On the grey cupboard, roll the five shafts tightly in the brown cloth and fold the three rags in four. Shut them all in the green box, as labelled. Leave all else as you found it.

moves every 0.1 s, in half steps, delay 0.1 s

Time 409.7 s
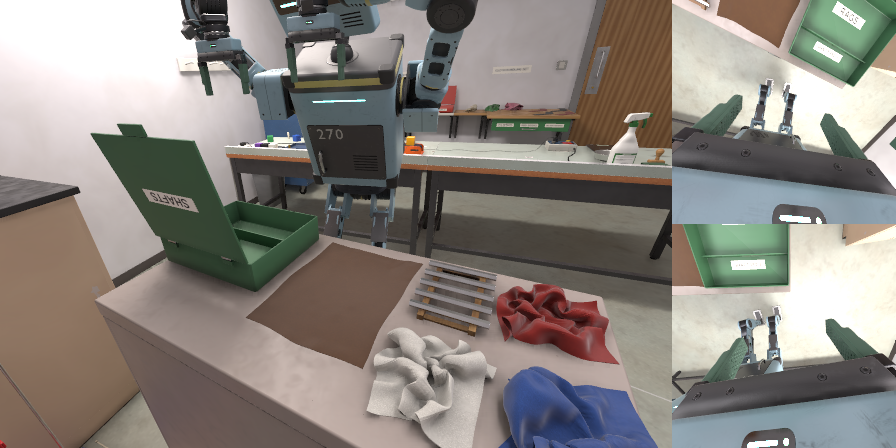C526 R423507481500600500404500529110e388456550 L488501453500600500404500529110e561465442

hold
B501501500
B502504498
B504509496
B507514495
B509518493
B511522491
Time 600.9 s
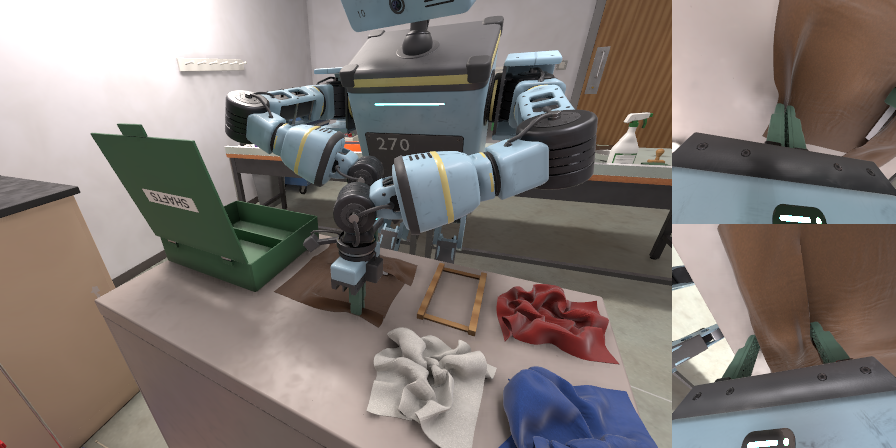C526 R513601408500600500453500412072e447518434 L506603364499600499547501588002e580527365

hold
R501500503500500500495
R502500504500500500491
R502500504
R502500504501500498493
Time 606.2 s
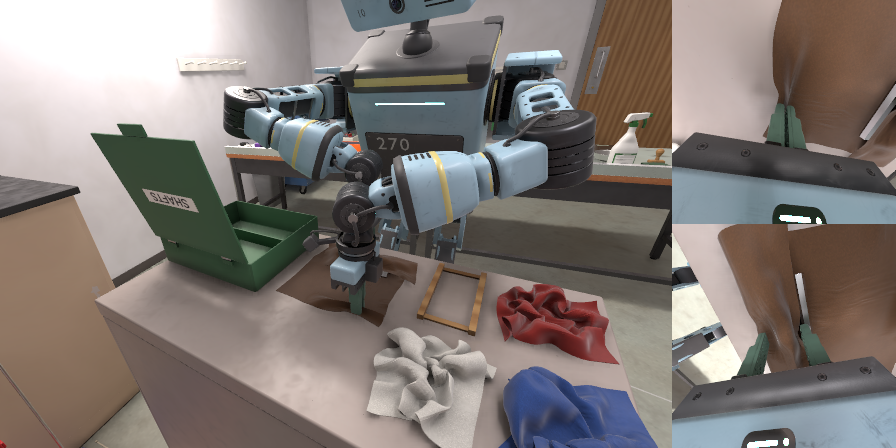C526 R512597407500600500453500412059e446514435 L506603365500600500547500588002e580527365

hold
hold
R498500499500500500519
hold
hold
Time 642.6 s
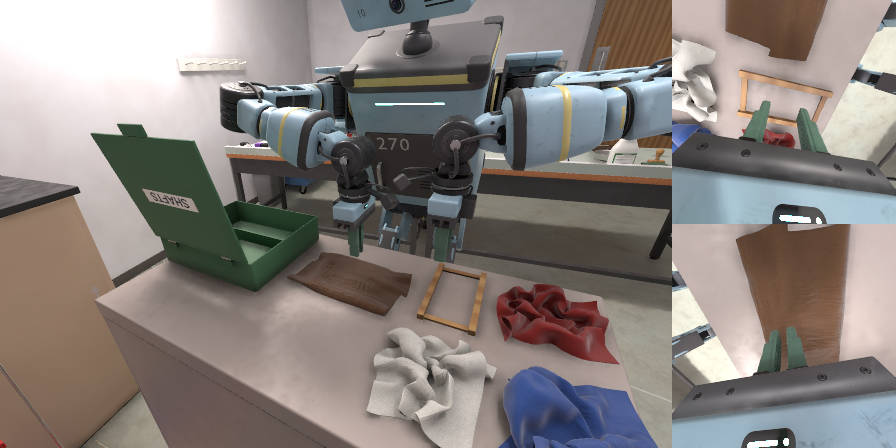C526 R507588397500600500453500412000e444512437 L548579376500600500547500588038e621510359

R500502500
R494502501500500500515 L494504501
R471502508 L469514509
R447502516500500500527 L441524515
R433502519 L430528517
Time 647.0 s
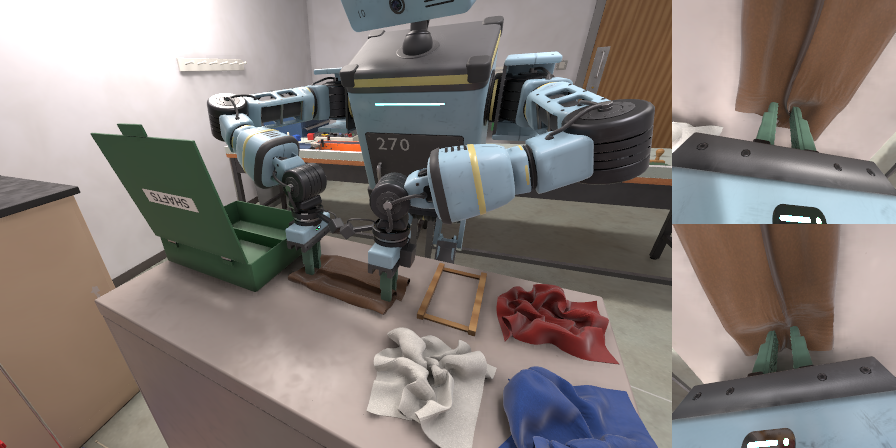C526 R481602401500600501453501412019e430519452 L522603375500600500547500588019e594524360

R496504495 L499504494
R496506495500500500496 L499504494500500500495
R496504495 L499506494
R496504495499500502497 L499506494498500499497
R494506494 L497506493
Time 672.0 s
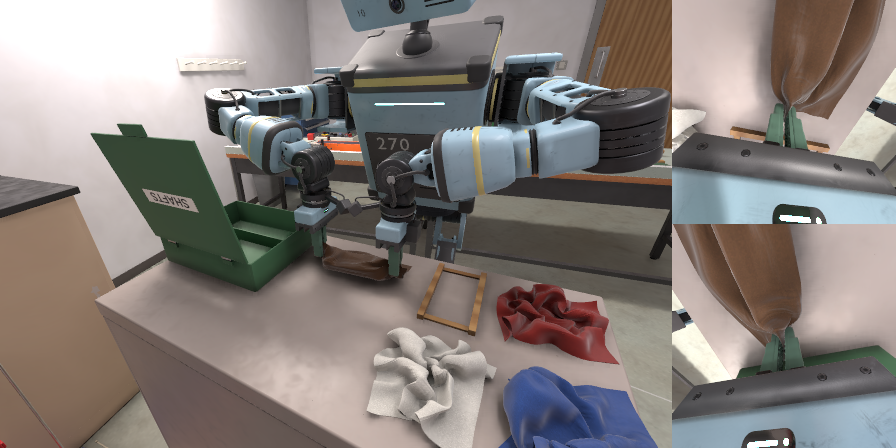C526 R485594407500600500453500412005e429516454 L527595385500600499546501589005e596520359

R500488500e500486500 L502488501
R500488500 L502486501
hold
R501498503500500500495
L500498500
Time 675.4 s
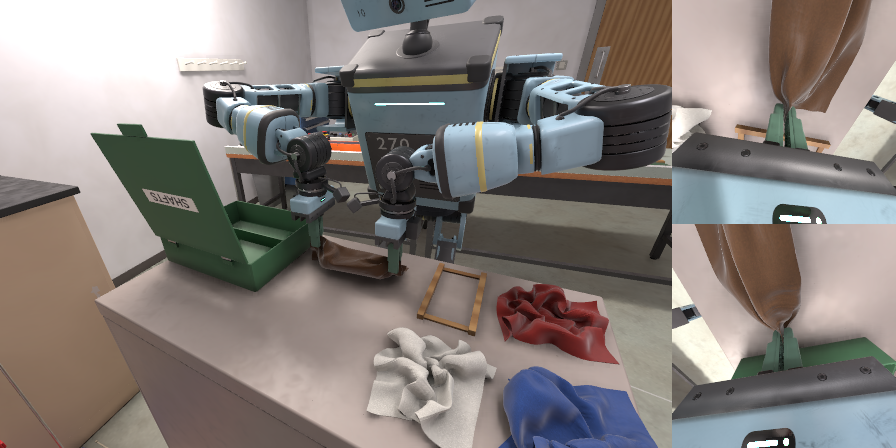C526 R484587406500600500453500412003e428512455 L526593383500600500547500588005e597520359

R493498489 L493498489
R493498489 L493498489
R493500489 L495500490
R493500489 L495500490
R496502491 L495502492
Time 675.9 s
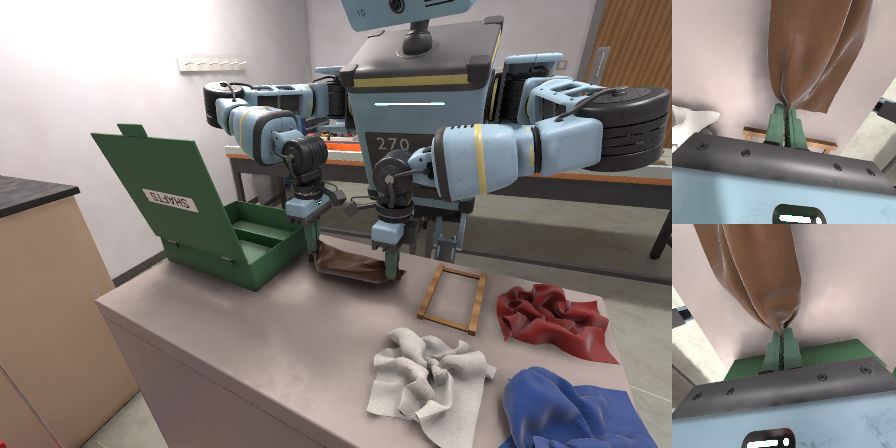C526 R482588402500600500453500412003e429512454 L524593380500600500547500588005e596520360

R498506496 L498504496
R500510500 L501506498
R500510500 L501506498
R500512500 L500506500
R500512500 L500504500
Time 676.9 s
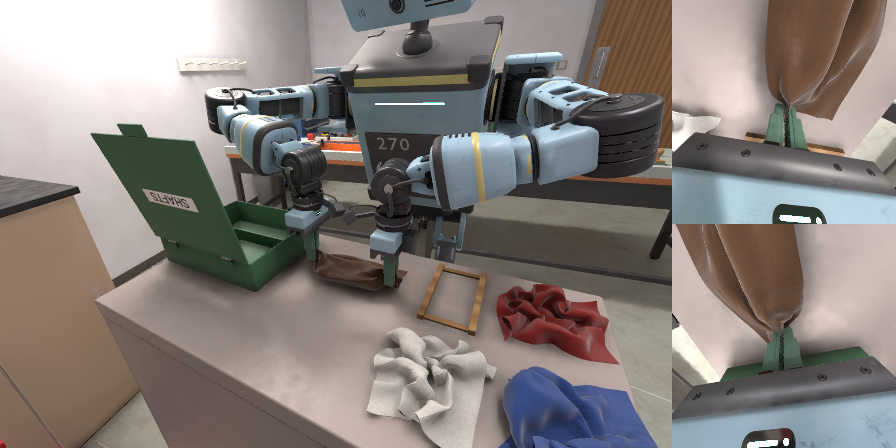C526 R481594401500600500453500412003e429516453 L523597378500600500547500588005e595522360

R496510491 L497504493
R496510491 L495504492e493494500
R495512492 L495506492
R495510492 L497506493
R496508491 L497506493
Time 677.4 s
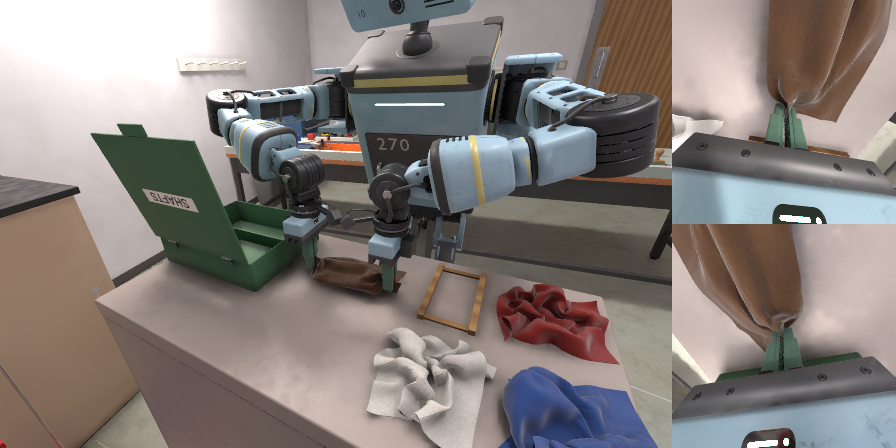C526 R480597398500600500453500412003e430517451 L522599377500600500547500588005e594522360

R497506493
hold
hold
hold
hold
R500502500500502500511 L501502498501500498510
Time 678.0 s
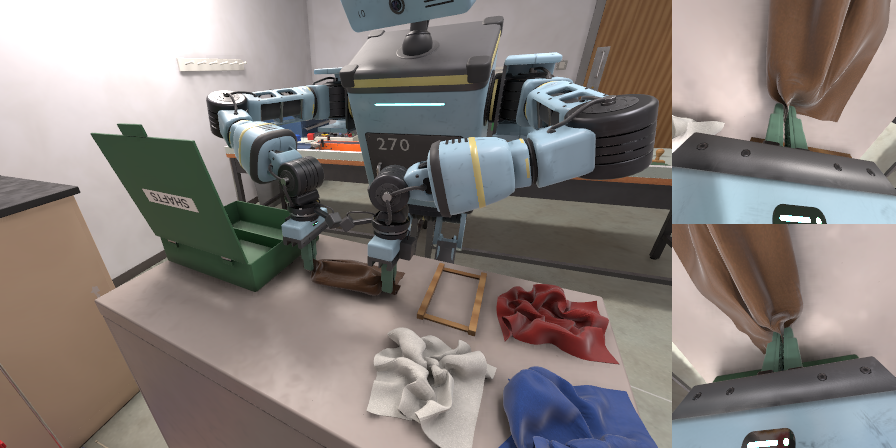C526 R480597397500600500453500412003e431517451 L522599376500600500547500588005e594523360

R498502499500502500522 L501502498501500498521
R497502501
R497500501500500500516 L500500500500500500511
hold
R500498500500500500505 L501498498500500500504
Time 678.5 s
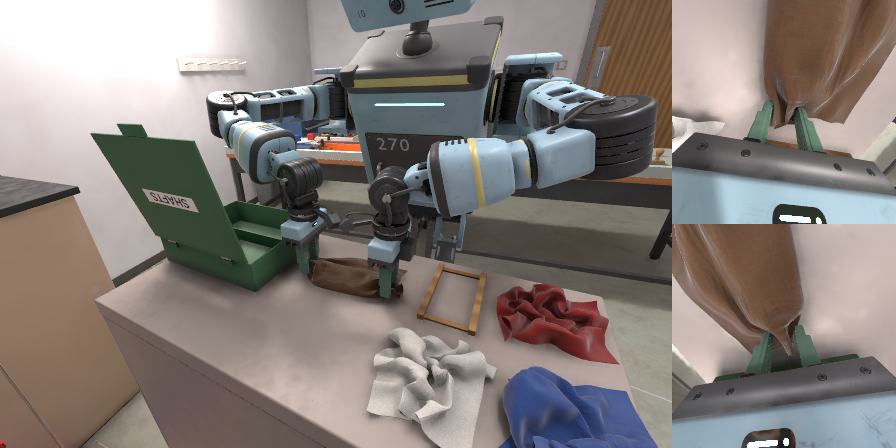C526 R479598397500600500453500412035e430518451 L522600376501600501547499588036e594523360

R499484502 L503482499
R501468503500500500505 L503466499500500500505
R502462504 L502460501
R502462504500500500504 L503460502500500500505
R500462504e495474508 L503458502
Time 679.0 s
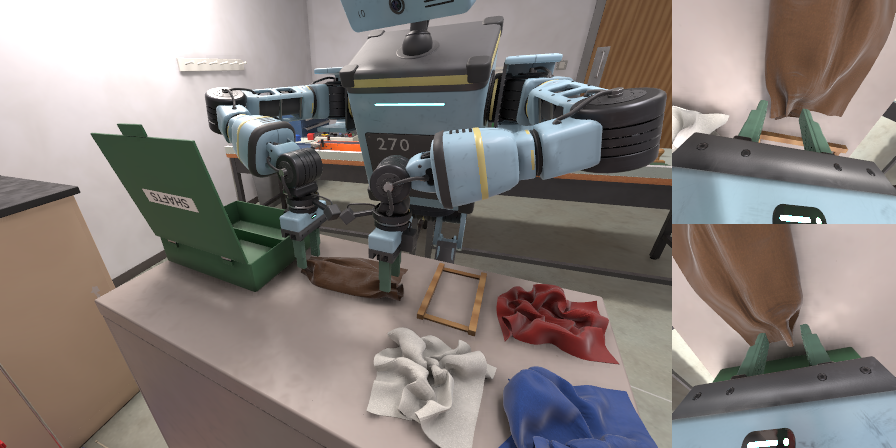C526 R480591398500600500453500412049e429514453 L523593376500600501547499588050e596519359

R505466503500500500515e497476505 L501462503500500500515
R522480499e509488489 L488478516
R543496496500500500517e518498476 L475494529500500500516
R551502494e526500467 L467502534
R548506495 L470506533
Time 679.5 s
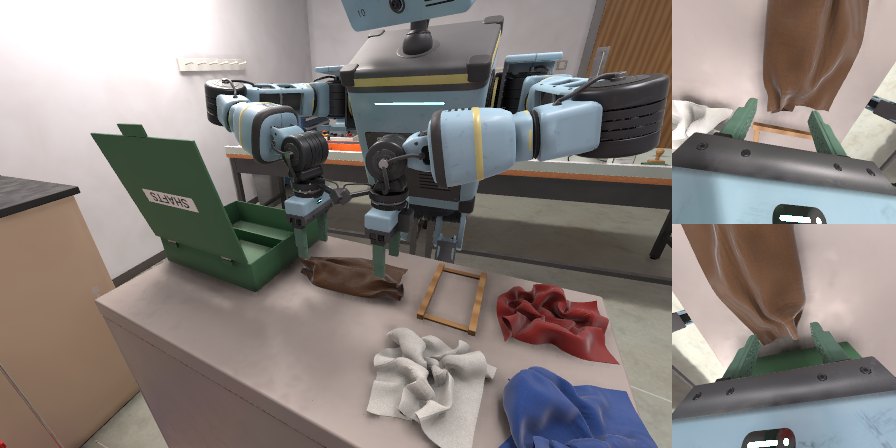C526 R486586398500600500453500412080e432511449 L520586380500600500547499588080e591516360

R529502495 L480500520
R510502499
hold
hold
R496510495500500500510 L491510499500500500510
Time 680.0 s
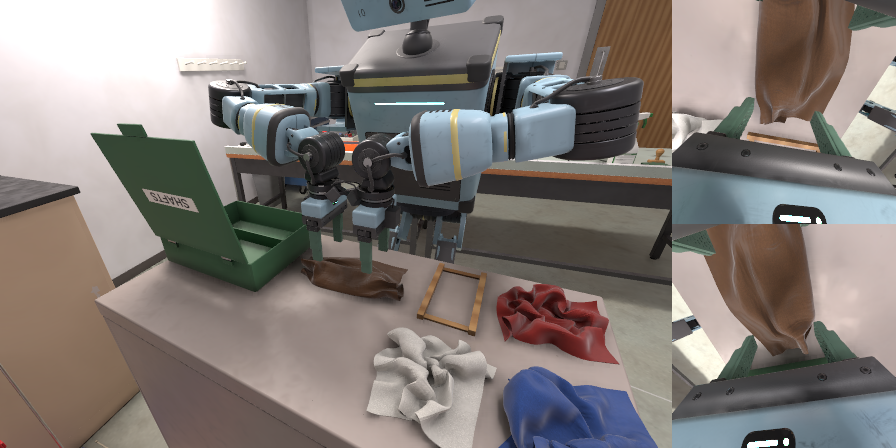C526 R491586398500600500452500412080e435511446 L516587384500600500547499588080e588517361

R491518492500498500520 L482520498500500500520
R489522491 L478524498
R491524492 L478524498
R496528495 L487528499499500502500
R499530497 L497530501
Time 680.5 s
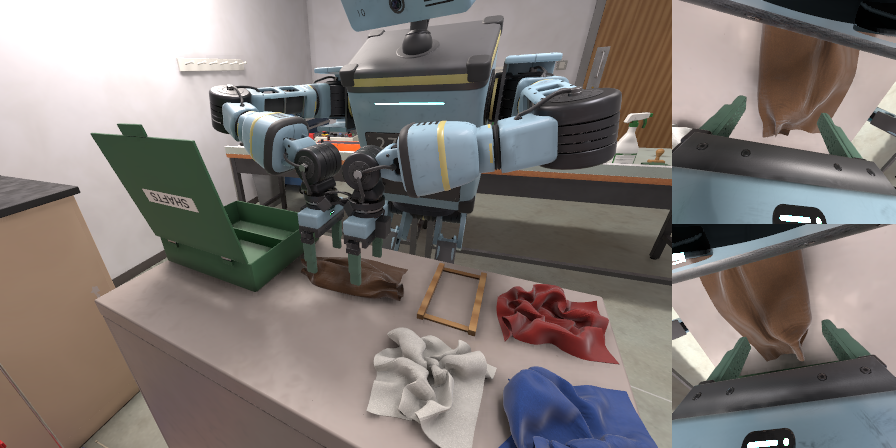C526 R489591396500600500453500412100e435514446 L511592384500600500547499588100e584520363

R500530500 L500530500
R500532500 L500532500
R500532500 L500532500e493512503
R500530500 L498530499
R500518500 L500518500
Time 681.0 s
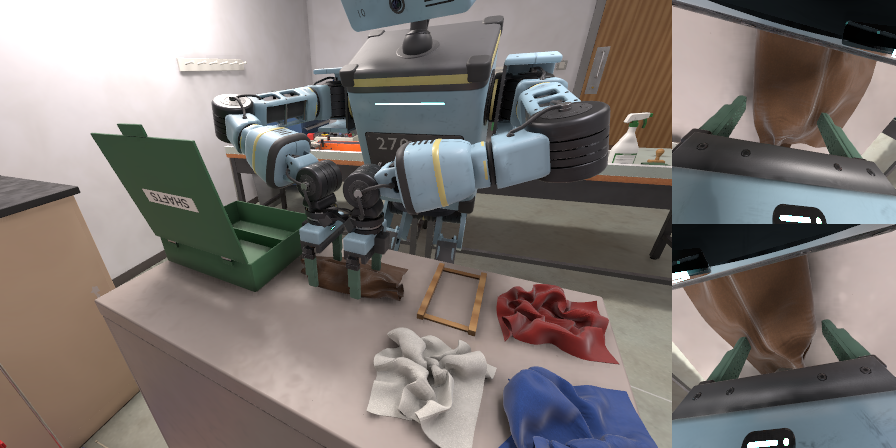C526 R489601395500600500453500412100e436520445 L511602383500600500547500588100e582525363

hold
hold
R500500500500500500495 L500500500500500500495
R500500500e501492498
R500500500500500500496 L500500500500500500496
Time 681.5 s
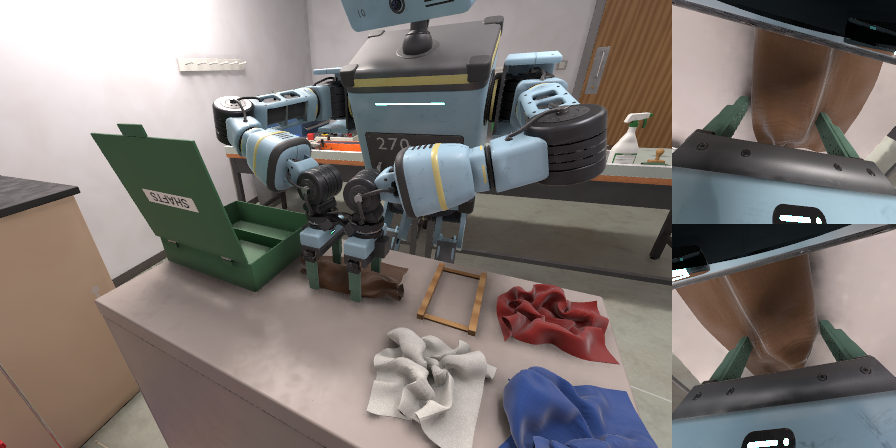C526 R489602395500600500453500412095e436521445 L511603384500600500547500588095e582525364

hold
hold
R500500500500500500495 L500500500500500500495
hold
R500500500500500500495 L500500500500500500495
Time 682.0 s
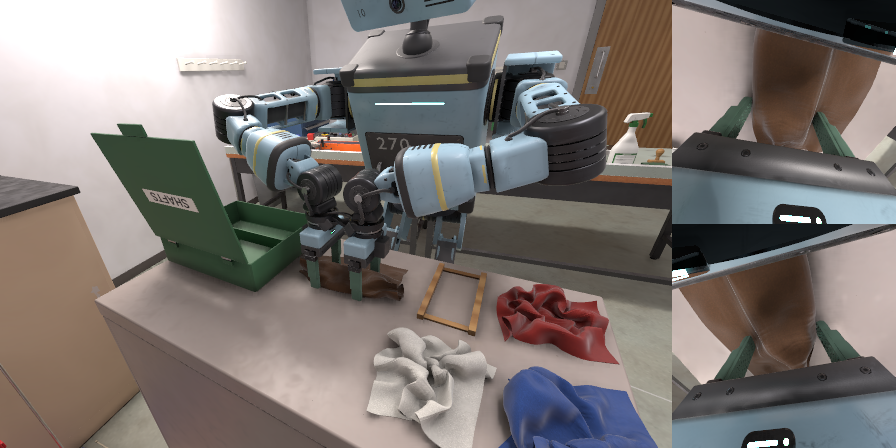C526 R489602395500600500453500412086e436520444 L511603384500600500547500588086e582525364

hold
hold
hold
R500500500500500500495 L500500500500500500495
hold
R500500500500500500496 L498500499500500500497
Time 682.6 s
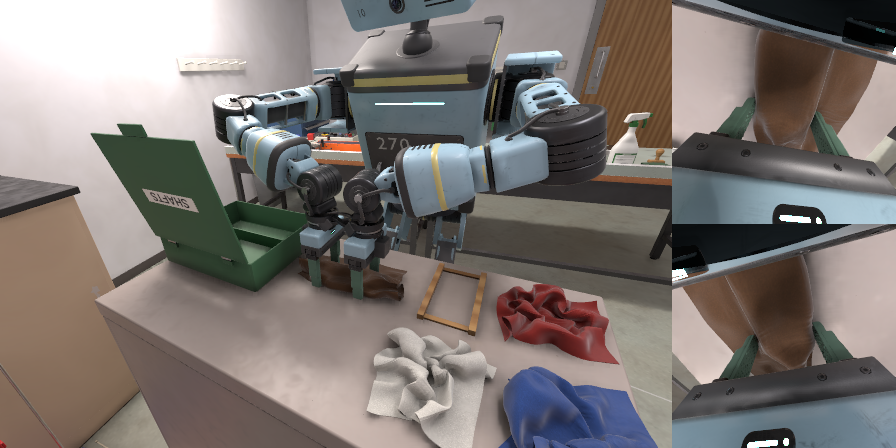C526 R489602395500600500453500412076e436520444 L511603384500600500547500588076e582525364

hold
hold
hold
R502500501500500500496 L500500500500500500495
hold
R500500500
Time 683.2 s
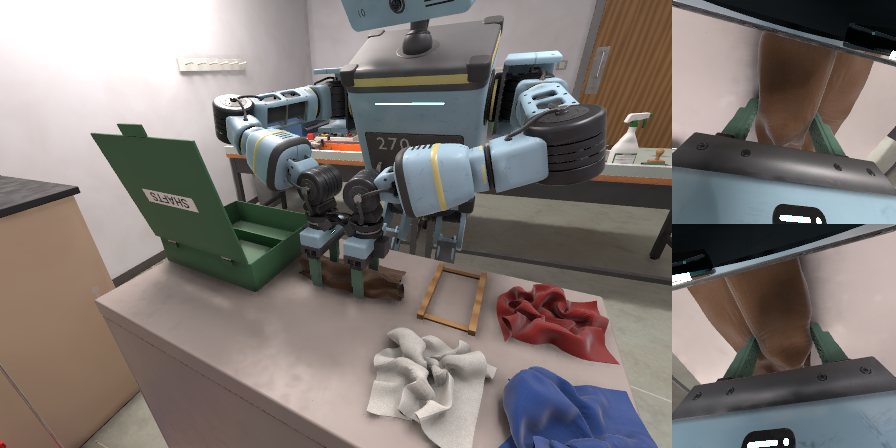C526 R489602395500600500453500412069e436520444 L511602383500600500547500588069e582525364

hold
R500500500500500500495 L502500501500500500496
hold
L500500500
hold
R500498500500500500495 L499500502500502500495
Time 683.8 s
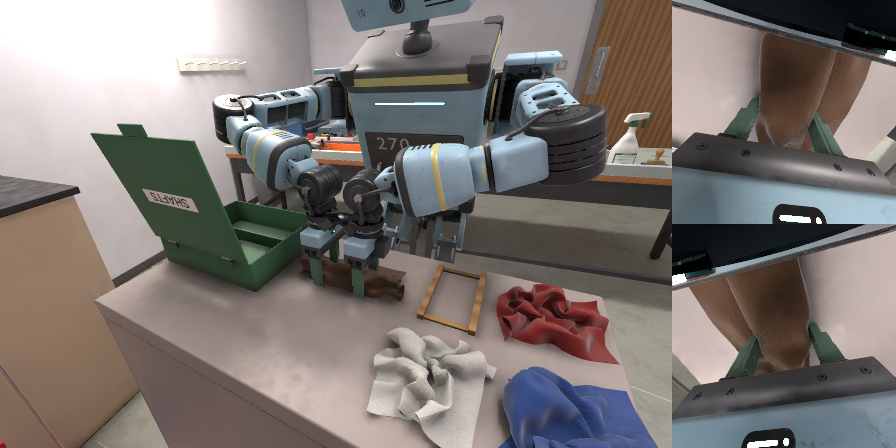C526 R489602395500600500453500412065e436520444 L511602383500600500547500588066e582525364

hold
L500500500500500500495
R498500499500500500505
L502500501500500500505
hold
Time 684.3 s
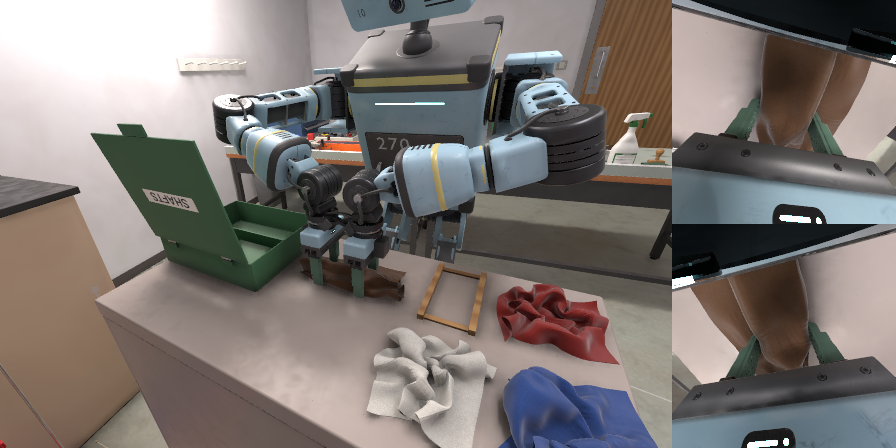C526 R489602396500600500453500412064e436520444 L511602383500600500547500588065e582525364

hold
hold
hold
hold
R500500500500500500505
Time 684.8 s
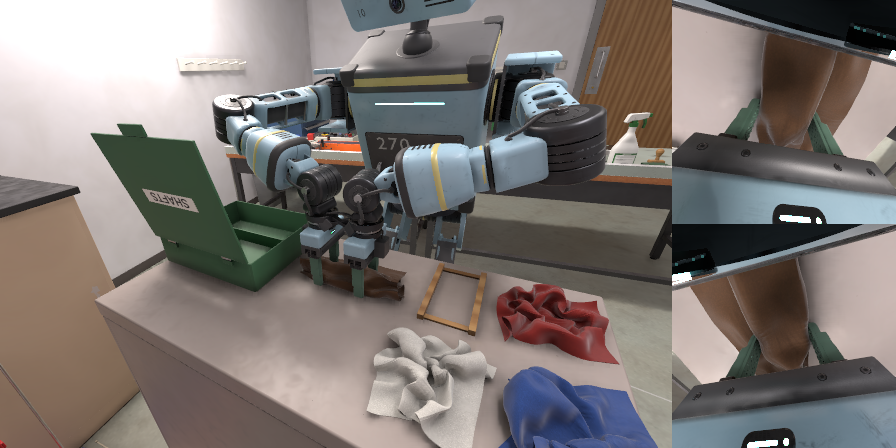C526 R489602395500600500453500412062e436520444 L511602384500600500547500588063e582525364

R500498500500500500505 L500500500500502500505
hold
hold
hold
hold
R500500500
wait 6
R500500500500500500511 L499500502501502498511
R500498500500500500522 L499500502501502498522
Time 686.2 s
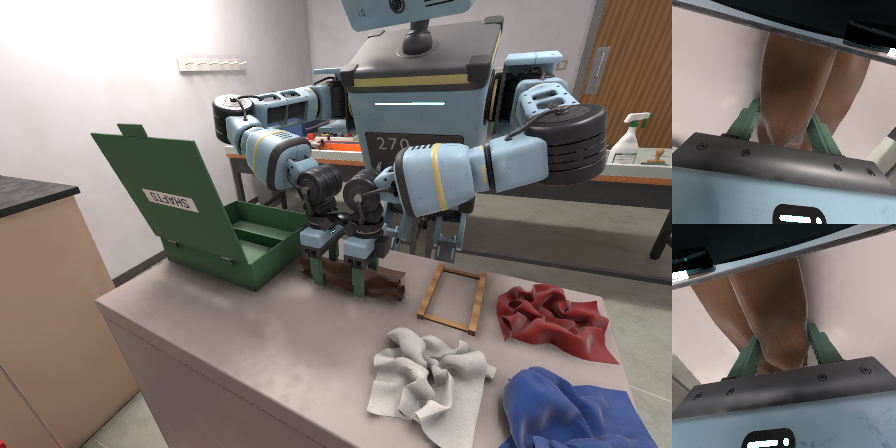C526 R489602396500600500453500412062e436520444 L511602383500600500547500588062e582525364

L499498502
R500496500500500500509 L500494500
R501482498 L503480499
R501464498500500500503 L506464499
R503454499 L506456499
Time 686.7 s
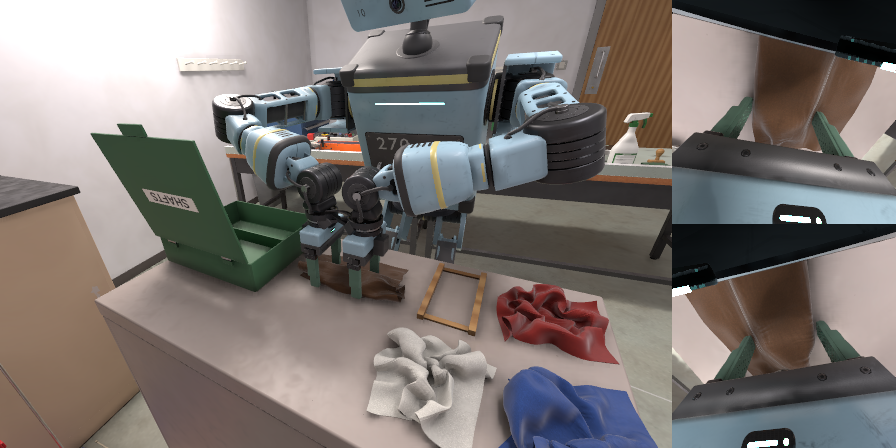C526 R489599395500600500453500412089e435518445 L511599384500600500548500588084e583523363

R507458497500502500503 L508460495
R523476486 L525478490
R542496479502500501503 L543496480e545488486
R549504474e539502461 L553504472e552490485
R545508477e535502467 L551506475
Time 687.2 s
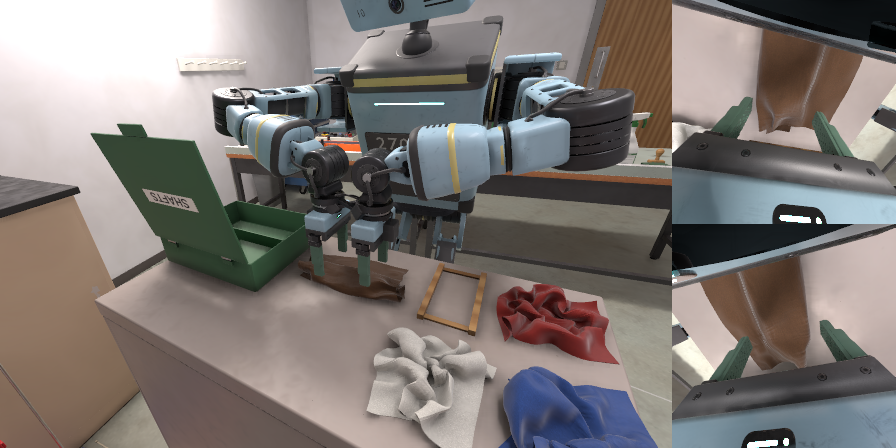C526 R495592392500600500453500412095e441516439 L518593381500600500548500588084e592519360

R526518485e526510478 L530518486
R508534495e510518492 L509534496
R500538500 L500542500
R500536500 L498538499
R500522500 L500522500
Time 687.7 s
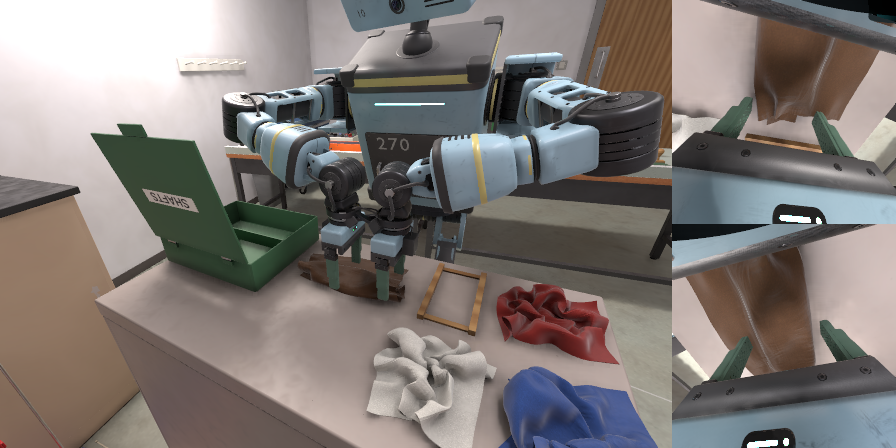C526 R500599389500600500453500412095e445520436 L524600378500600500548500588084e595523360

hold
hold
L500500500
L500500500500500500490
hold
L500500500
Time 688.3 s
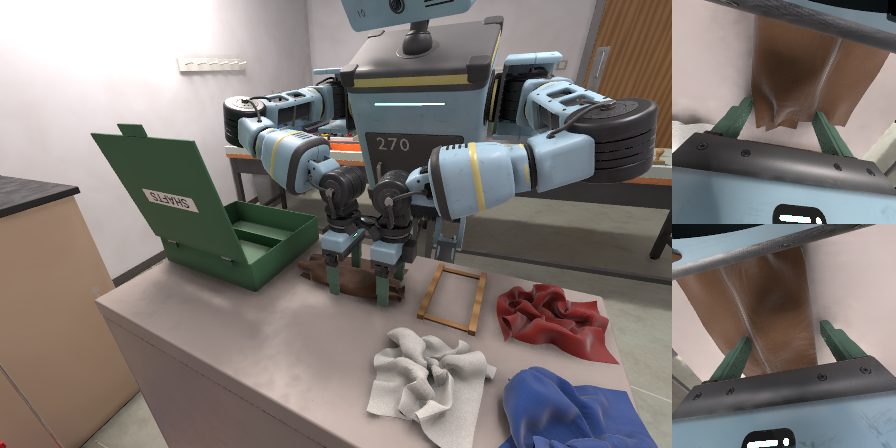C526 R500601389500600500453500412095e445520436 L524602378500600500548500588075e595524360

hold
L500500500500500500490
hold
L498500499500500500490
L498500499500498500490
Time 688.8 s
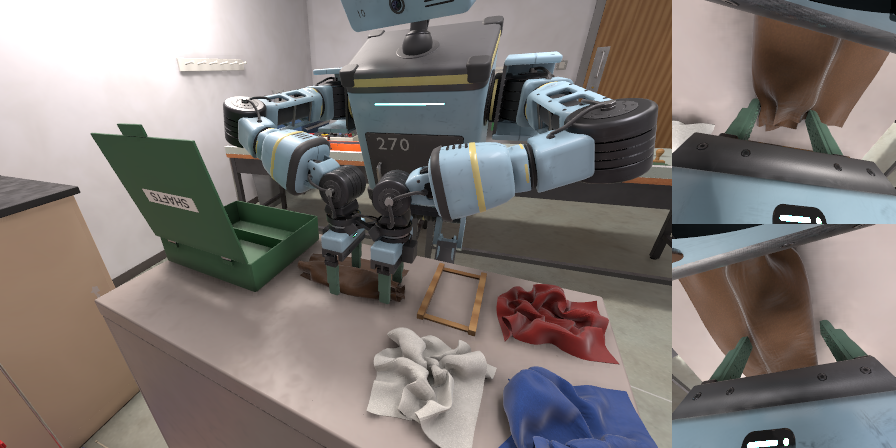C526 R500601389500600500453500412095e445520436 L524602378500600500548500588065e595524360

hold
hold
L500500500500500500490
L500500500500500500490
L500500500500500500490
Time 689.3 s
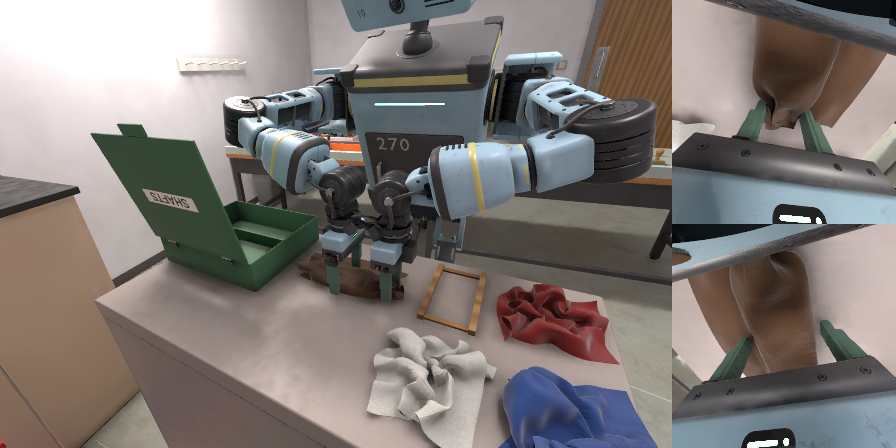C526 R500601389500600500453500412095e445520436 L524602378500600500547500588045e595524360

L500500500500500500490
hold
hold
L500500500500500500490
L500500500500500500490
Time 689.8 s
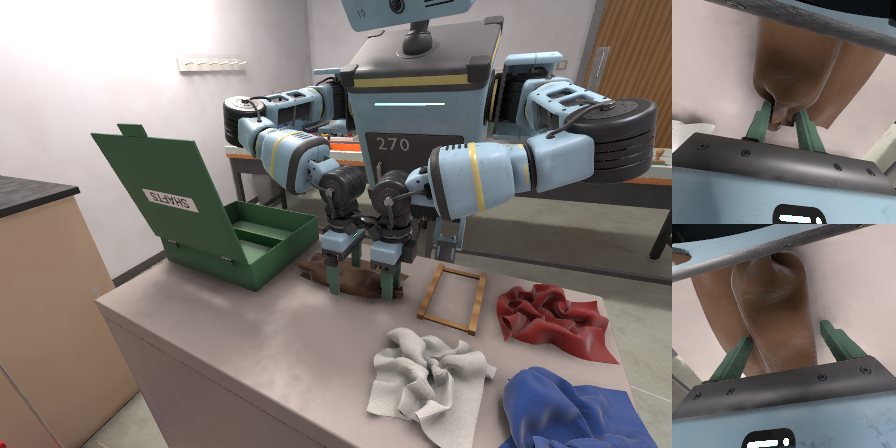C526 R500601389500600500453500412095e445520436 L524602378500600500547500588028e595524360

L498502499500500500503
hold
L500500500
L500500500500500500490
hold
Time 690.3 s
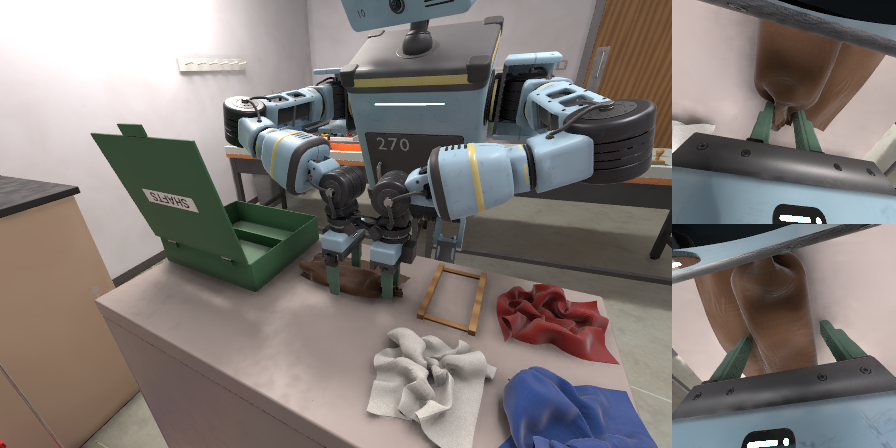C526 R500601389500600500453500412095e445520436 L524602378500600500547500588026e594524360

hold
hold
L501500498500500500491
hold
L500502500500500500497
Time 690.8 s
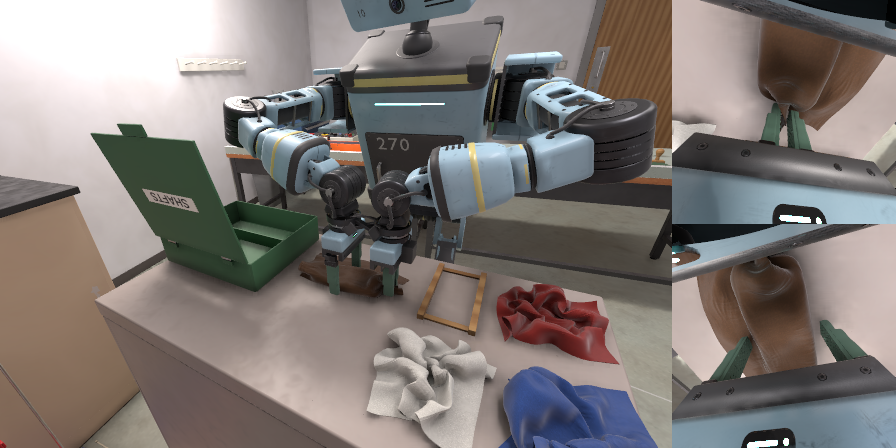C526 R500601389500600500453500412095e445520436 L524602378500600500547500588011e595524360

hold
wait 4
L500496500
L500488500
L500484500
L500484500
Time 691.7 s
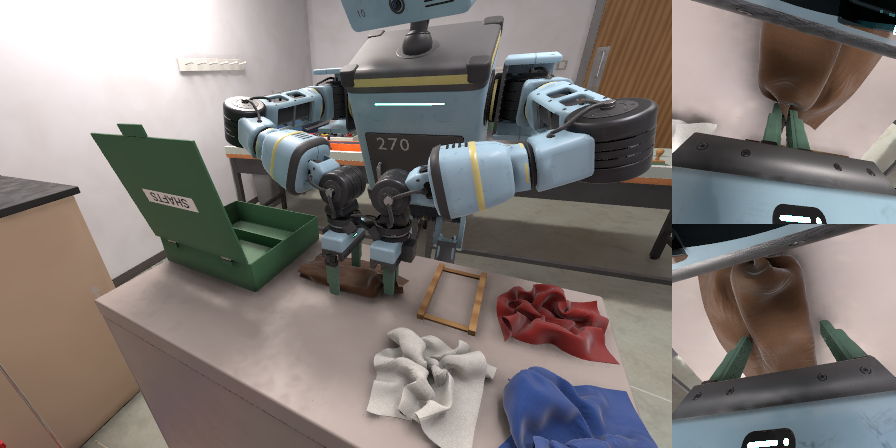C526 R500601389500600500453500412095e445520436 L523601378500600500547500588008e595523360

L498486499
L498486499
L500484500
L500484500
L498482499
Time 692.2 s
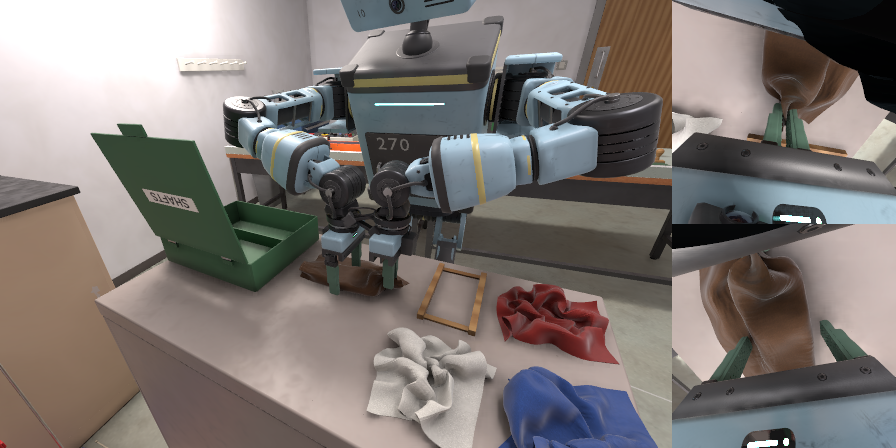C526 R500601389500600500453500412095e445520436 L523597378500600500547500588007e595522360

L499484497
L501484498499500502495
L500484500
L500484500
L499486502
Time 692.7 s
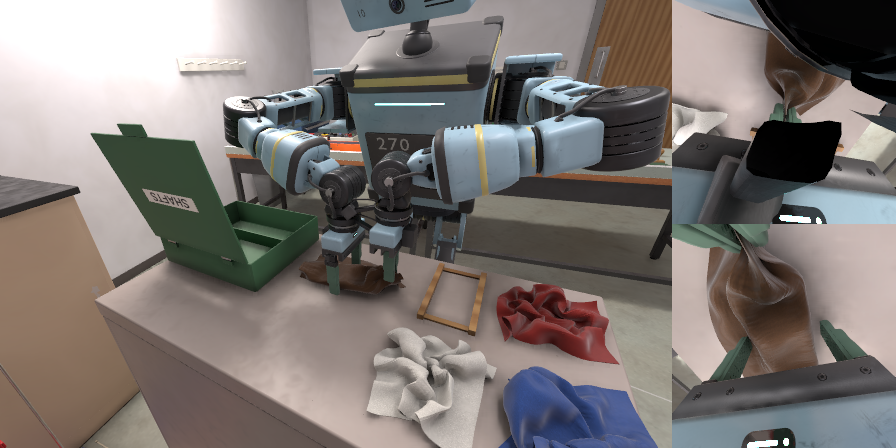C526 R500601389500600500453500412095e445520436 L523593377499600500547501588005e596520360

hold
L500496500
hold
hold
hold
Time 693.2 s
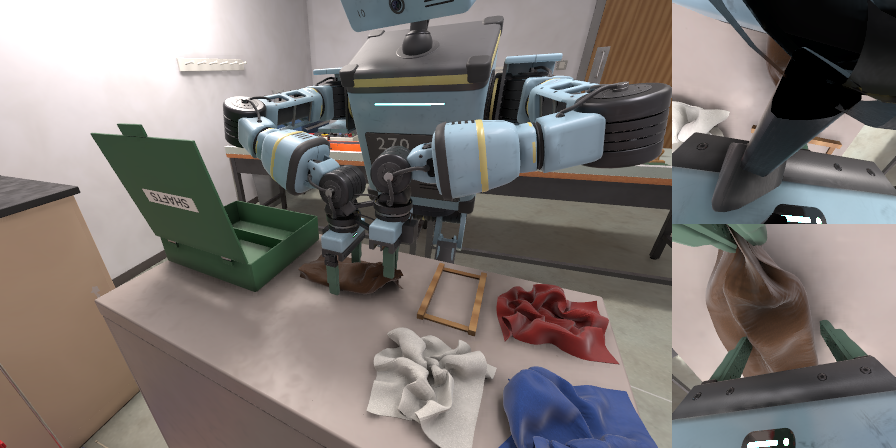C526 R500601389500600500453500412095e445520436 L523591377500600500547500588005e596519359

R500502500498500499495 L500496500
R502504501498500499490 L500494500
L500492500
R503502499501500498494 L500492500
R503502499 L498492499
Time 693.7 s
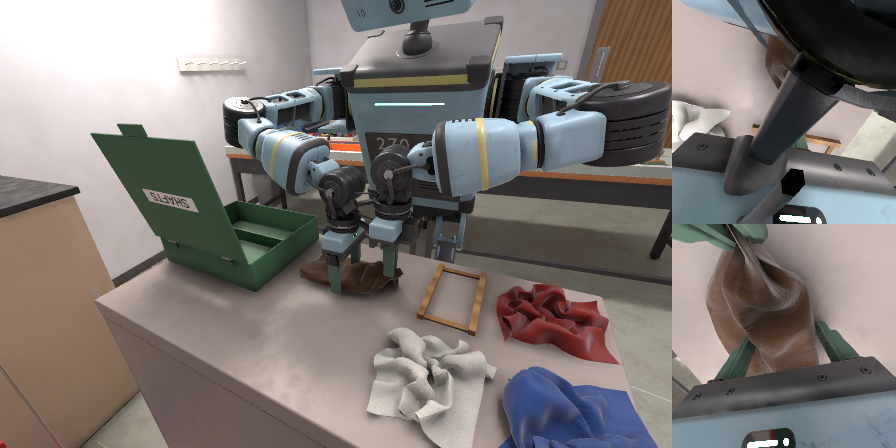C526 R500601390500600500453500412080e444521436 L523590377499600500547500588005e596518359

R503502499500498500500 L498492499501500498500
R502502501
R502502501500500500500
R500500500
R500500500500500500490
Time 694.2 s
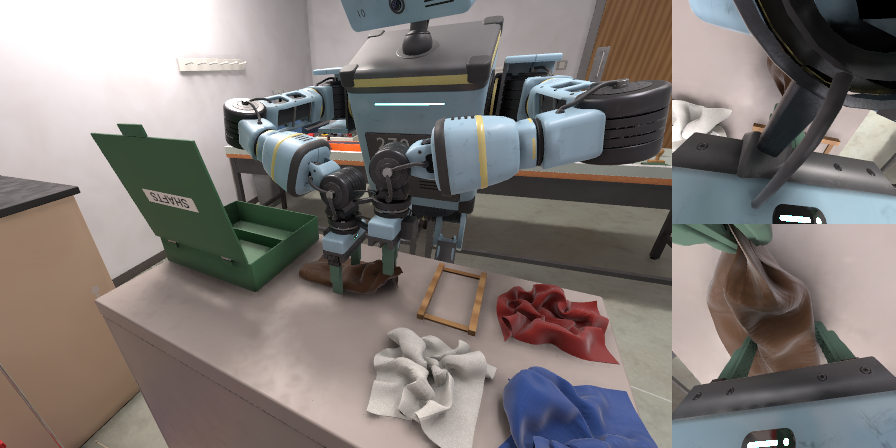C526 R501602389501600500453500412079e445521436 L523589377500600500547500588005e595518360

R500500500500500500490
hold
R500500500500500500504
hold
hold
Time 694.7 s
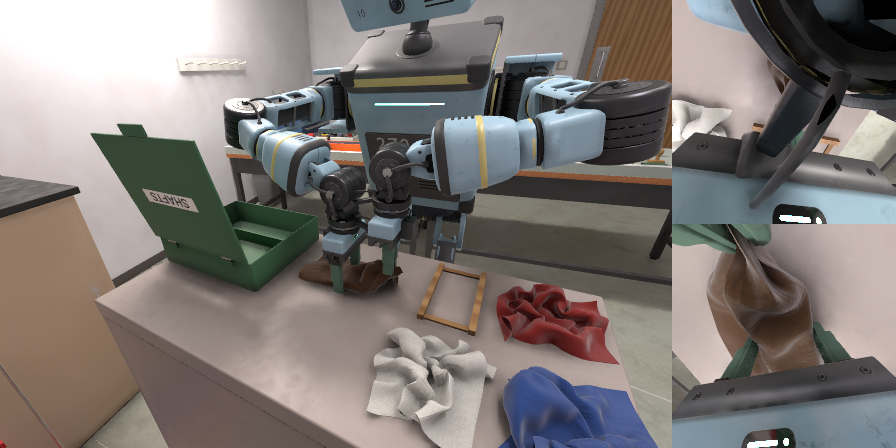C526 R501602389501600500453500412073e445521436 L523589377500600500547500588005e595518360

R500500500500500500490
R500500500500500500490
hold
hold
R500500500500500500493
hold
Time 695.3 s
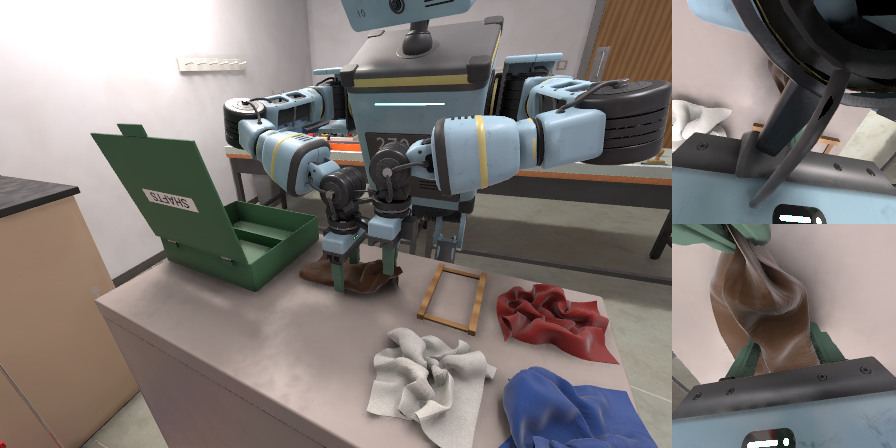C526 R501602389501600500453500412063e445521436 L523589377500600500547500588005e595518360

R500500500500500500494
hold
R500500500500500500492
hold
R500500500500500500490
